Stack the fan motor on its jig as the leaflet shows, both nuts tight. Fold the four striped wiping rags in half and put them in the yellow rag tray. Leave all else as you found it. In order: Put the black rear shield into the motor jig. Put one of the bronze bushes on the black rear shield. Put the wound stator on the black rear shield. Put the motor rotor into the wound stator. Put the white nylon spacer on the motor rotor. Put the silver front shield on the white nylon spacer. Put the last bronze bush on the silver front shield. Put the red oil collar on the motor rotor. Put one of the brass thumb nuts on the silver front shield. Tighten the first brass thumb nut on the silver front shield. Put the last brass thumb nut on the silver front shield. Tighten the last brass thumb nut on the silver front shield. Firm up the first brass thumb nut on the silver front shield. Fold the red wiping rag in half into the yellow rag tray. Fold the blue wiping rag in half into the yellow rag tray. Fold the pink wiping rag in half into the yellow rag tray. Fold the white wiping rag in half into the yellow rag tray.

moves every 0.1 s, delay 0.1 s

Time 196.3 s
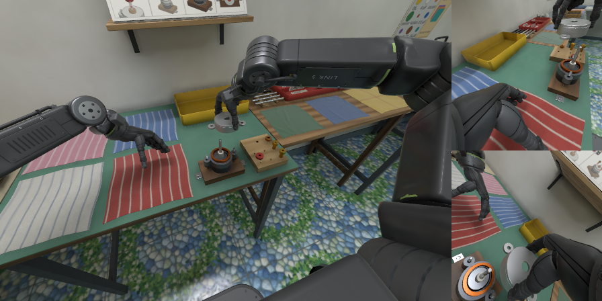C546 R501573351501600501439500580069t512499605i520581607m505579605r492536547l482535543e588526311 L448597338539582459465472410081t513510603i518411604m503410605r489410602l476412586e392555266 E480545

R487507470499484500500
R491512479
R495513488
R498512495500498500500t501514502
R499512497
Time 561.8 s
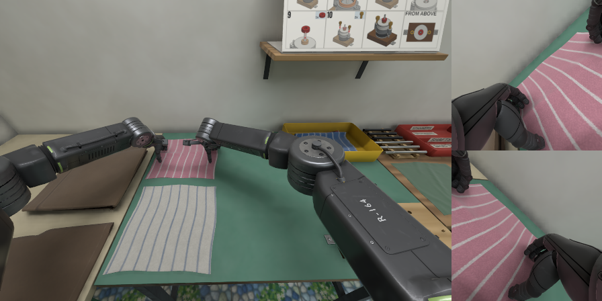C541 R485616381500600502498498600057t513502604i518572606m504573605r490571602l477570593e545561309 L436616381500600502502502400059t512499604i518427605m503427605r489427602l477428592e399559291 E500540

Rt500506500l500502498 Lt501485500
hold
Ri500498500m500499500r500495500l499498498 Lt501487499i500504500m500504500r500503500l500503500
Rt501511500i500495500m500497500r500494500l499497499 Lt501488499m500504500r500503500
Rt501513500i500494500m500496500 Lt501488499i500504500m500504500r500504500l500504500
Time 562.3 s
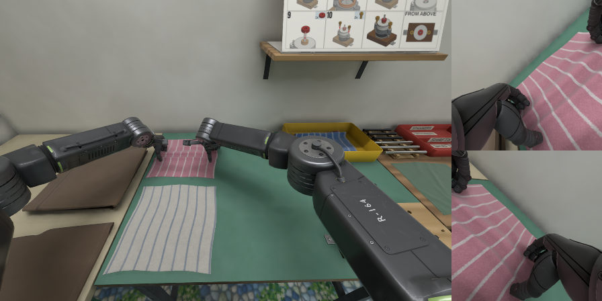C541 R485616381500600502498498600052t512505604i518569606m504570605r490569602l477569592e545561309 L436616381500600502502502400048t512492605i518432605m503430605r489432602l477431592e400559292 E500540

Ri500495499r500497500l500498500 Li500504500m500504500r500504500l500504500
Rt501511499i500496499m500496499r500496500l500497500 Lt500494500m500504500r500505500l500504500
Rt500507499m500496499r500496500l500495500 Lt500496500i500501500m500504500r500504500l500504500
Rm500497500r500496500 Lr500504500l500503500
Rt500502500r500496500l500496500 Lt500497500l500503500
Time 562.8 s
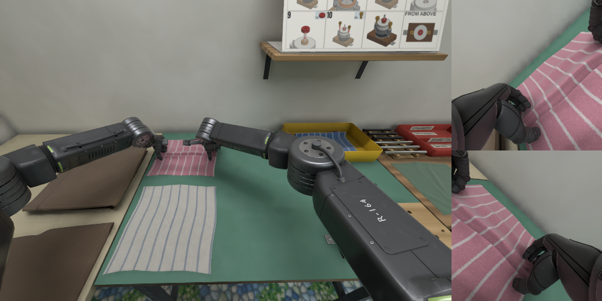C541 R485616381500600502498498600037t513514604i518562605m504565605r490562602l477564592e545561309 L436616381500600502502502400037t512486604i517437605m503435605r489439602l476437592e400559292 E500540

hold
Rt500501500m500499500 Lt500498500m500501500r500501500
Rl500499500
Rt500508499i500496500m500497500 Lt501491499i500503500m500503500
Rt501518497i500491499m500495499r500499500 Lt502481496i500509499m500506499
Rt502528492i500486497m500492498l500499500 Lt503470492i500514497m500508498r500501500l501501500
Rt503526491i500486496m500491497r500497500l500497500 Lt503471490i500514496m500509497r500503500l501503500
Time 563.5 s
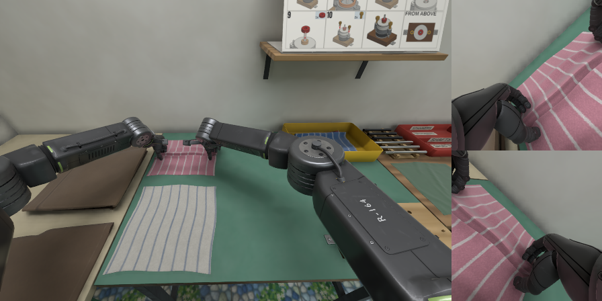C541 R485616381500600502498498600028t513519603i518558605m504562605r490558602l476559592e545561309 L436616381500600502502502400031t513483604i517440605m503438605r490442602l476440592e400559292 E500540

Rt502518493i499488497m500491498r500495500l500495500 Lt502481493i500511497m500510498r500505500l500505500
Rt501510497i499491498m500493500r500494500l501494500 Li500508498m500509498r500505500l500506500
R501499498i499490497m500494499r500495500l501495500 Li499509498m500507499r500505500l500505500
Rt501511496i500488496m500493499r500495500l500495500 Lt500490496i499511497m500506499r500505500l500505500
Rt502512494i500487495m500493498r500496500l500496500 Lm501506499
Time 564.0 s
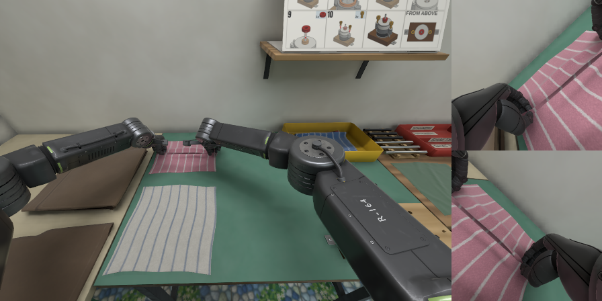C541 R485616380500600502498498600001t514538599i517550604m504553604r490552602l477553592e545561309 L436616381500600502502502400000t515460599i518449603m503448603r490447602l477446592e399559291 E500540

Rt502513494m500492498r500496500l500497500 Lt501488495i500512496m501506499r500503500l500503500
Ri499486495m500492498r500497500l500497500 Lt501488494i500513496m501507499r500503500l500503500
Rt501514493
Ri499485495m501492497r500498500l500498500 Lt501487493i499514495m500507498r500503500l500502500
Rt502515493m501492497r500498500l500498500 Lt501486493i498515495m500507498l500502500
R501500498i500484494m501492497r500498500 L501500498m500507497r500502500
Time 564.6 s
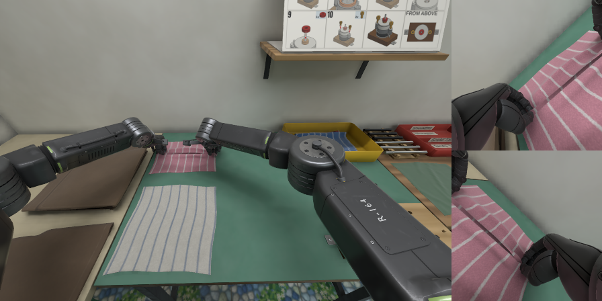C541 R485616380500600502498498600000t514538600i517550605m503550605r490546602l477547592e545561309 L436616381500600502502502400000t515460600i518449605m504451604r490453603l477452592e399559291 E500540

R501498498t502516492m500491497r500498500l500498500 L501498498t501485492i499515494m500507497l500502500
R501495499t502517492i499483494 L500495498t501484492i500516494m500507497r500502500
R501491499r500498500 L500490498
R501486499m500492497l500498500 L501485498l500501500
R502483499t503517491i499483493m501492497r500498500l500498500 L501482498t501483491i498517493l500501500
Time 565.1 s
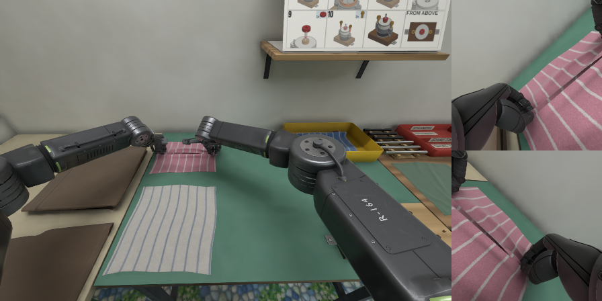C541 R485615380500600502498498600000t513540600i517548606m503547604r490543602l476545592e545560308 L436615380500600502502502400000t515460600i519449606m503453604r490456603l476454592e399558291 E500540

R502483499i500482492r500498500l500498500 L501482498m500507497r500501500e500491501
R501483499m501492497l501498500 L500483499l501501500e501491500
R501483499t504518491 L500484499
R501485499r500499500 L501485499i497517493
R501489499i498482492r500499500l500499500 L501488498l500501500
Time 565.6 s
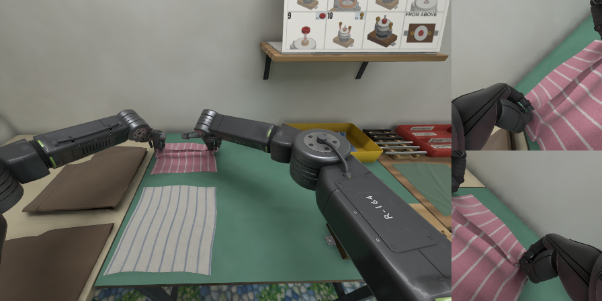C541 R485609380500600502498498600000t514543600i519546605m504540603r490541602l477542592e545557309 L436609380500600502502502400000t514459600i519450605m502454604r490457603l477455592e399556290 E500540

R501493499i498486494m500497499r500498500l500499500
Rt503514492i498485494l500499500 Lr500501500
Ri500484493l500499500 L501498499t503483491i500518493
Rt504515491i500482492m501496498r500503500l500502500
R501499498t504516491r500503500
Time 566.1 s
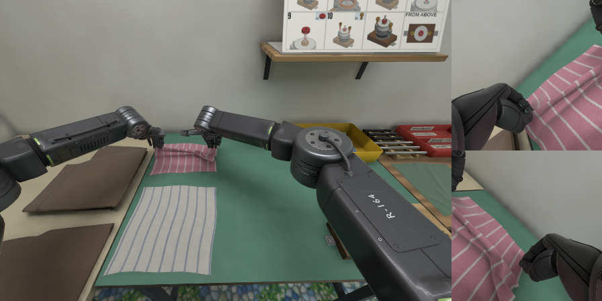C541 R485607381500600502498498600000t512544600i517545606m503540603r490539602l477541592e546556309 L436607380500600502502502400000t514460601i518450606m502454604r489458603l477456592e398555290 E500540

hold
Rt502508496i498488495m500498499
Rt500499500i498494498m499501501
R502500501501500500500t499492502i499498500m499503502 L501501500
L501501501
R502501501t499493502
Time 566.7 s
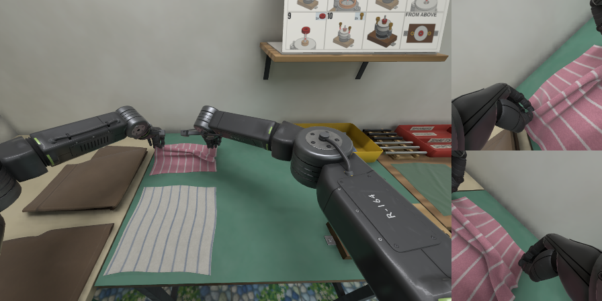C541 R485607380500600502498498600000t513542600i519545606m503540603r490542602l477543592e546556309 L436607380500600502502502400000t514459601i519450606m502454604r490458603l477456592e398555290 E500540

Rt499495501i500497499m500502501
hold
hold
R503511504503500500500t499496501 L501510505t501489494i497512495m501503499r499496501l499497501
R506529511507500501500 L501528515t499511503i498494500m501487502r499484502l497486502
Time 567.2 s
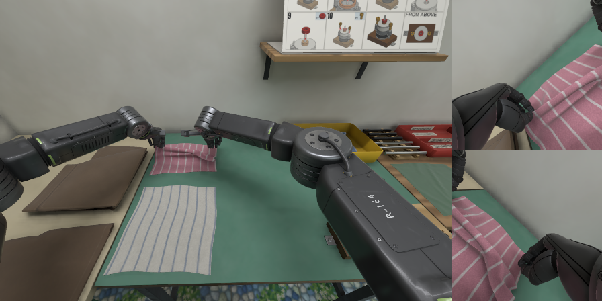C541 R485607381500600503498497600000t512539600i519544606m503541604r490542602l477543592e546556309 L436608380500600502502502400000t514459601i520450606m502454604r490458603l477456592e399555290 E500540

R507535515508500501500e496528498 L501534518t499535505i499475501m501475502r499469501l499470500
R506527515508500501500e494526499 L501527514t499542504i500471500m501472501r499467499l500470498
R503514511507500500500t499493502i500501500m500500501e494519498 Lt500535501i500474499m500480500r501477498
R502504508506500500500i500501500e495513498 L501504501t500517499i500488498m500486499r501488498l502489496
R501500506505500500500t500494503i500499500m500498501r500499500l500499500e495511498 Lt500510498i500496499m500490499l501494497
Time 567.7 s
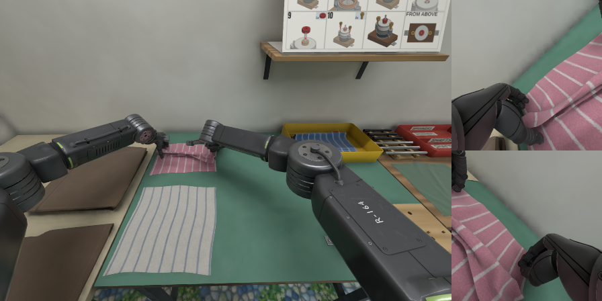C541 R487617386500599511498489599000t512537601i519543606m503542605r490542602l477543592e545563308 L436617385500600501502501400055t513494606i518423606m503428606r488424603l475424592e403560294 E500540

R501501507505500500500i499496499m500496500r500496500l500496500e495510498 Lt500506499m500491499l501496498
R501501508505500500500e494509498 Lt500505499m500493499
R501501508505500500500t501503500i499496499
R502502509505500500500t502508497i499497499m500498499 Lm500501500
R502503509505500500500t504521493i498492497m501496498
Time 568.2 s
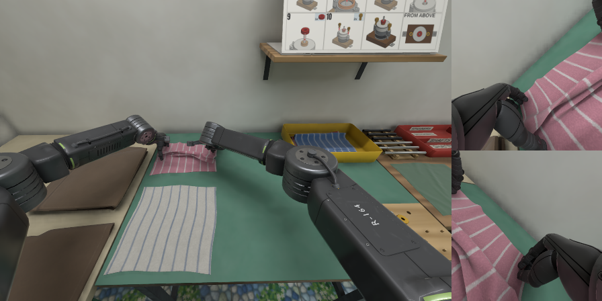C541 R487616390500598518498482598000t511527605i518540605m503538605r490538602l477540592e543566308 L436617386500600502502502400073t513503604i518419605m503416605r489419602l477421590e404560295 E500540

R502503509505500501500t505530487i498486493m501492496 Lm500503501
R502501508505500501500t505528487i498486493
R502501508505500500500 Lt500501500m500502500
R501501507505500500500 Lt499500500m500503500
R501501508505500500500t504524487i498485492 Lt500499500
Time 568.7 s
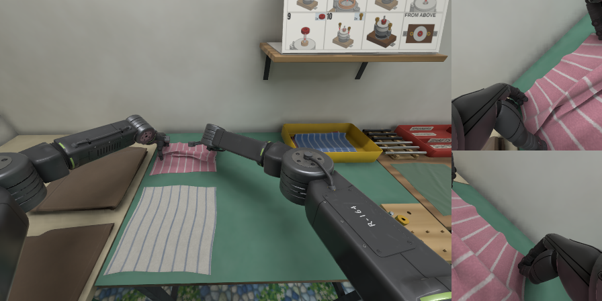C541 R487617394500597524498476597000t512536603i518539604m504535604r490538602l477539592e542568308 L436617386500600502502502400073t513504604i518419605m503418605r489419602l477421590e404560295 E500540

R501501508504500500500
R501501508504500500500 Lm500502500
R502501508505500500500 Lt500499500
R502501507505500500500i498484492
R502501507505500501500 Lt500498500
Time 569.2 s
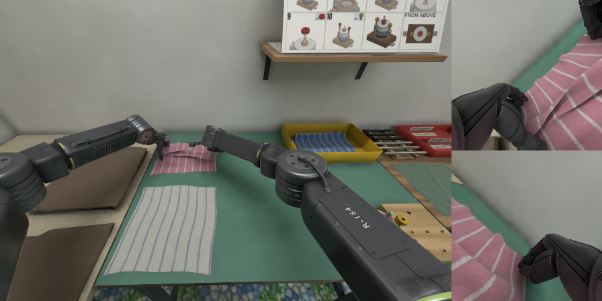C541 R487617397500596529498471596000t512536603i518540605m504535604r490538602l477539592e539568307 L436617386500600502502502400072t513504604i518419605m503419605r489419602l477421590e404560295 E500540

R501501507504500501500 Lt500498501
R502501506 Lm500502501
R501501504502500500500 Lt499498501
Lt499497501
hold
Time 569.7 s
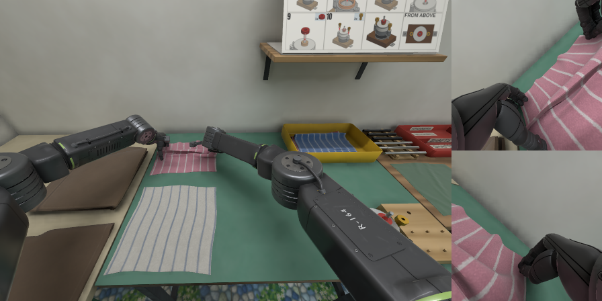C541 R487617400499594533498467594000t512536603i518539605m504535604r490538602l477539592e537569307 L436617386500600502502502400071t513503605i518419605m503420606r489419602l477421590e404560295 E500540

R502501500501500500500 Lm500501500
Lt500498500i500501500r500502500l499500500
R502501499 Lt500494501i500504501r500505500l500503501
Lt500488501i500507501m500503500
Lt500485501i500508501m500504500r500504500
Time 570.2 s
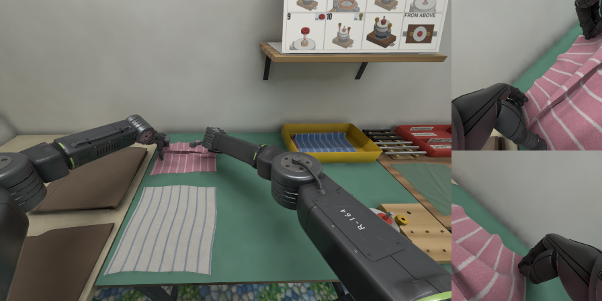C541 R487617400499594534498466594000t512536603i518539605m504535604r490538602l477539592e537569307 L436617386500600502502502400069t513502605i518421606m503420606r489422602l477423591e404560295 E500540

Lt500488501i500505500
Lr500502500l499499500
Lt500494500r500502500
Lt500496500i500499500r500502500l499500500
Lt500498500i500498500
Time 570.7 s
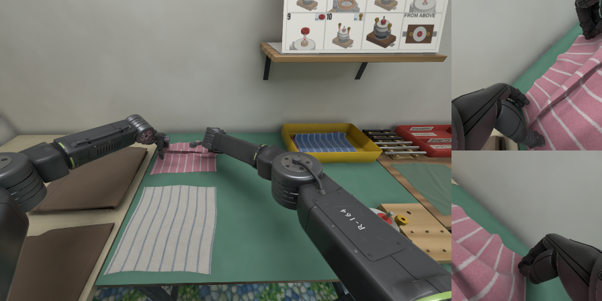C541 R487617400499594534498466594000t512536603i518539605m504535604r490538602l477539592e537569307 L436617386500600501502501400059t513497605i518428606m503423606r489426602l477425592e404560295 E500540

Lr500502500l500501500
Lt500499500
Lt500499500i500499500
Lt500500499i500498500
Lm500499500
Lt500501500
R501499499 L501498499t500499500i500500499m500500499r500501500l500501500
R501493498498500500500 L501492500501500500500
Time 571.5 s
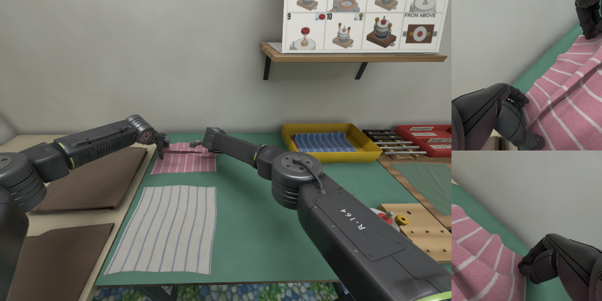C541 R487617400499594534498466594000t512536603i518539605m504535604r490538602l477539592e537569307 L436617386500600502502502400062t513498605i518425606m503424606r489428602l477426592e404560295 E500540

R501486497497500500500 L501485500502500500500t500500499
R501480496496500500500 L501479500503500500500t500501500i500498500m500499501r500497500
R501479495496500500500 L501478498503500501500t500505500i500494500m500495501r500490500l500491497
R502484496 L501484498t500504500i500495500
Lm500497500l500493498
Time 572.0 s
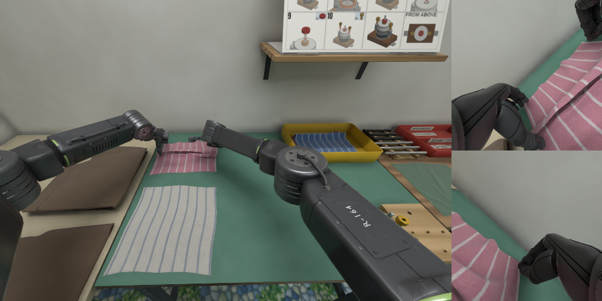C541 R487612399500595530498470595000t512536603i518539605m504536605r490538602l477539592e538566307 L436611386500600504502504400067t513500605i518421605m503421606r489423603l477423591e403558293 E500540

Rt503518492i499490495m500500497r500504500l500504500
Rt502509496i500496498m499502499 L501498499
Rt501501499i501499499m499504500l500504500
Rt500497500i502499500m499503501
hold
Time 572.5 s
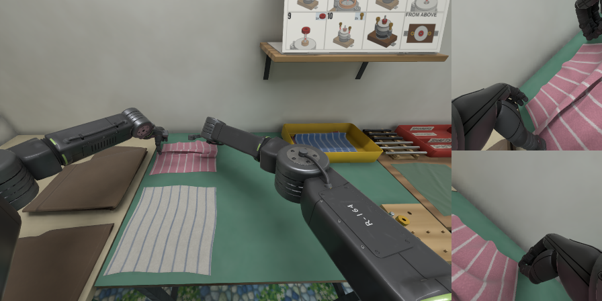C541 R487611399500596529498471596000t512537602i518542605m503539604r490542602l477543592e539565307 L436610386499600505502505400069t513502604i518420605m503419606r489419602l477419589e402557293 E500540

Ri500499500
R502499498 L502499499
R503499497t500501500i500498499
Rt501507497i499495498m500498499
Rt502516493i499491496m501496498
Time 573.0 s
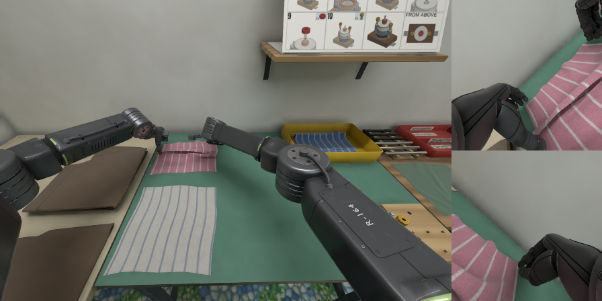C541 R487611399500596529498471596000t512534603i519541605m503541605r490542602l477544592e539565307 L436610386499600505502505400069t513502604i518420605m503419606r489419602l477419589e402557293 E500540

R501499498t501507498i499496499m501498499
Rt501499501i499500500m501500500
hold
Lt500498500i500502500m500501500l500501500
R501499497499500501500 Lt500494500i500506500m500504500r500504500l500504502
R501499496 L501499499501500500500l500503501
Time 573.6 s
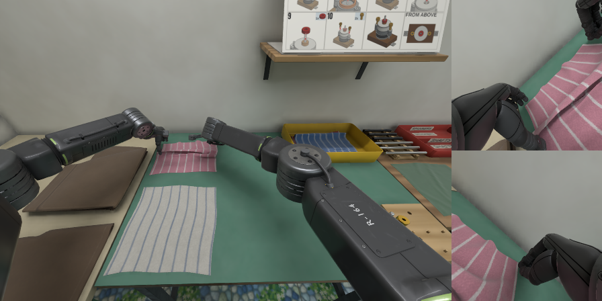C541 R488611399500596529498471596000t512535603i518541605m504541605r490542602l477544592e540565307 L436610386499600505502505400069t513501604i518420605m503419606r489419602l477419590e402557293 E500540

R501499493497500500500 L501499500t500494500i500506500m500504500r500504500l500504502
R501498491496500500500 L501499501t500495500i500506500m500505500r500504500l500508501
R501498490496500500500 L502499502501500500500t500495500i500506500m500505500r500504500l500508501
R501499490495500500500 L502499502t500495500i500505500m500505500r500504500
R501499489495500500500 L502499502t500495500i500505500m500505500r500504500l500504500
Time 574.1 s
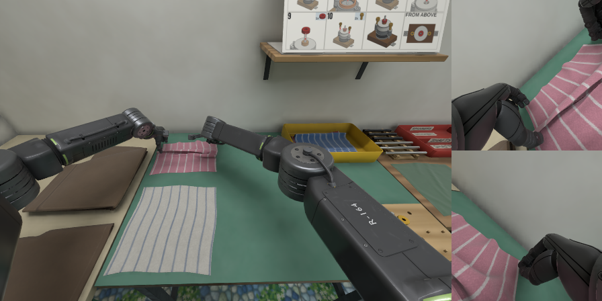C541 R487610397499597526498474597000t512534603i518541605m504541605r490542602l477544592e541564308 L436610386500600506502506400053t513493604i518430605m503426606r489425602l477429592e403557293 E500540

R500499489495500500500i501500500 L502499502501500500500t500495500i500505500m500505500r500505500l500505500
R500499489495500500500 Lt500496500i500505500m500505500r500505500
R500499489495500500500 L502499502t500496500i500505500m500505500r500505500l500504500
R501499489495500500500 L502499502501500500500t500496500i500505500m500506500r500505500l500505500
R501499489495500500500 L502499502t500496500i500505500m500506500r500505500l500505500
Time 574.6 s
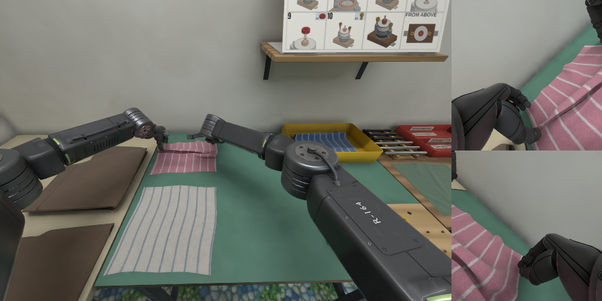C541 R487610393500598520498480598000t512534603i519541605m504541605r490542602l477544592e542564308 L437610388500600507502507400039t513487604i518437605m503433606r489432602l477435592e403558294 E500540

R501499490495500500500 Lt500496500i500505500m500506500r500505500l500505500
R501499489495500500500 L501499501501500500500t500496500i500505500m500506500r500505500l500505500
R500499489495500500500 L501499502t500496500i500505500m500506500r500506500l500505500
R500499489495500500500 L501499502502500500500t500496500i500505500m500506500r500506500l500505500
R500499490496500500500 L502499502t500496500i500505500m500506500r500506500l501506500
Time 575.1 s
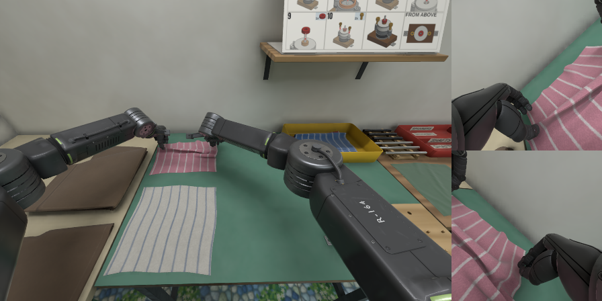C541 R487610389500599513498487599000t512534603i519541605m504541605r490542602l477544592e544563308 L437610389500600507502507400025t513481604i518444605m503443606r489440602l476443592e404558294 E500540

R500499492497500500500i499500500 Lt500496500i500505500m500506500r500506500l501506500
R501499494498500500500 Lt500496500i500505500m500506499r500506500l500506500
Lt500496500i500505500m500506499r500506500l500505500
R501499498499500500500 Lt500495500i500505500m500506500r500506500l500505500
Lt500495500i500505500m500505500r500506500l500506500
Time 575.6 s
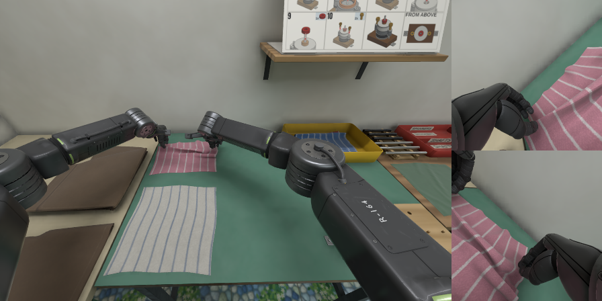C541 R487611386500600509498491600000t512535603i518542605m504541605r490542602l477544592e545562308 L437610390500600509502509400012t513476605i518452605m503452605r489449603l477451592e404558295 E500540

Lt500495500i500506500m500505500r500506500l500506500
Lt500495500i500506499m500505500r500506499l500506500
Lt500495500i500506499m500505500r500506499
Lt500495500m500505500r500506500
Lt500494500
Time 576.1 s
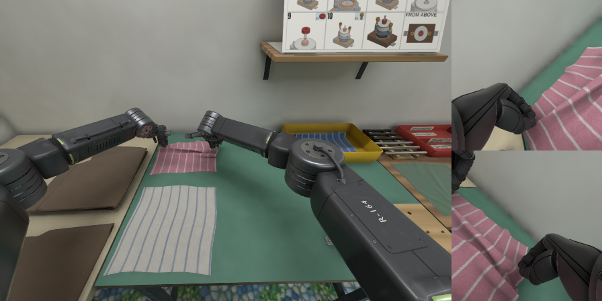C541 R487611386500600509498491600000t512535603i518542605m504541605r490542602l477544592e544562308 L437610390500600509502509400000t513470605i518459605m503458605r489457602l476459592e404558295 E500540

Ri500498500 Lt500493500
Lt500492499
Lt500491498i500502499
Lt500496498i500498500m500497499r500496500l500496500
hold
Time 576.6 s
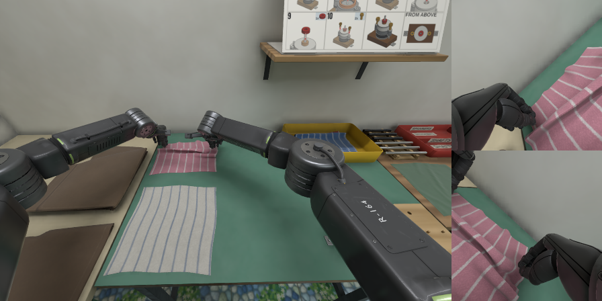C541 R487611386500600509498491600000t512535603i518542605m504541605r490542602l477544592e544562308 L437610390500600509502509400000t512467606i518460605m503461606r489462603l477460592e404558295 E500540

hold
hold
Rt501501500 Lt501494499i499500500
hold
hold
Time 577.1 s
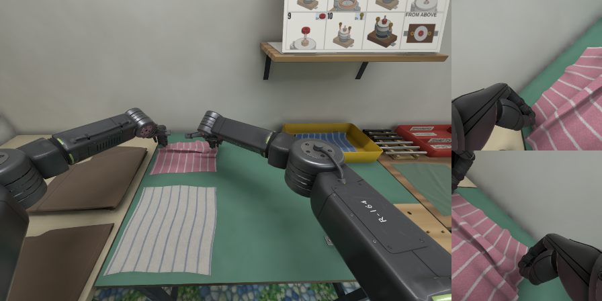C541 R487611386500600509498491600000t512535603i518542605m504541605r490542602l477544592e544562308 L437610390500600509502509400000t512466605i518459605m503458605r489458603l476457592e404558295 E500540

Rt501502500i499497499 Lt501496499
Li500501500
hold
Rt501501500 Lt501496499
Lt501496499
Ri500498499 Lm500501500
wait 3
